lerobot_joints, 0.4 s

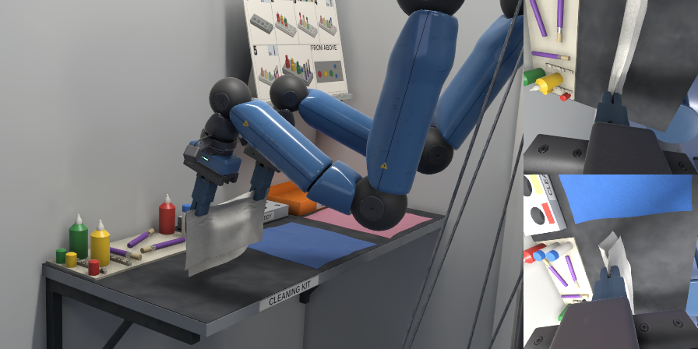R joints -47 24 93 -12 -104 131, 472 141 149, 29 1 -96, -96 -3 -29, 2. L joints 18 3 122 5 -109 -104, 465 321 150, 29 1 -96, -96 -4 -29, 2. Torso joints 687. Base. Camera -495 1347 517, 61 -77 -21, -78 -63 5
{"right_j1.pos": -47.2, "right_j2.pos": 23.9, "right_j3.pos": 92.7, "right_j4.pos": -12.1, "right_j5.pos": -104.0, "right_j6.pos": 130.9, "right_grip.pos": 3, "left_j1.pos": 17.9, "left_j2.pos": 3.1, "left_j3.pos": 122.3, "left_j4.pos": 4.9, "left_j5.pos": -109.2, "left_j6.pos": -103.6, "left_grip.pos": 2, "t1.pos": 686.6, "forward.pos": 0.0, "left.pos": 0.0, "turn_left.pos": 0.0}

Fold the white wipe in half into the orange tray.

{"right_j1.pos": -44.3, "right_j2.pos": 17.1, "right_j3.pos": 103.3, "right_j4.pos": -14.8, "right_j5.pos": -103.6, "right_j6.pos": 127.1, "right_grip.pos": 1, "left_j1.pos": 9.9, "left_j2.pos": -1.2, "left_j3.pos": 127.1, "left_j4.pos": 2.8, "left_j5.pos": -104.3, "left_j6.pos": -96.5, "left_grip.pos": 1, "t1.pos": 686.6, "forward.pos": -0.1, "left.pos": 0.0, "turn_left.pos": 0.0}
